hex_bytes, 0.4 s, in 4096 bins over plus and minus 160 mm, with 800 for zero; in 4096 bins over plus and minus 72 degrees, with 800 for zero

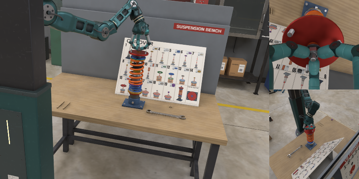R 53 339 1467, 0 100 1, -92 -1 39, 14, tips 0 -17 136, 13 8 136, -12 7 136. Base. Camera 692, 3 37 93, 100 -9 0

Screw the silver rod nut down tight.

8007F97FC806803A01FF380077A8588AA85B88875A85C88A800800800
